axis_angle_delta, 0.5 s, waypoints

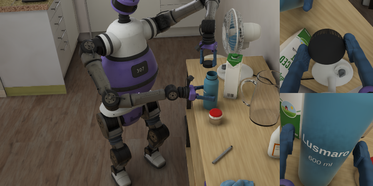R 599 155 94, 50 86 -13, 86 -50 0, 100. L 494 235 203, 7 -2 -100, -94 -32 -6, 58. Camera 1632 -931 1176, -69 43 -58, 57 82 -7

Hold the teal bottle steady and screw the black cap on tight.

right position: 0.3 0.6 -0.1; rotation: -0.15 0.50 -0.85 0.1; gripper: 6.7
left position: 7.3 -5.1 6.0; rotation: -0.16 -0.36 0.92 8.8; gripper: 4.8
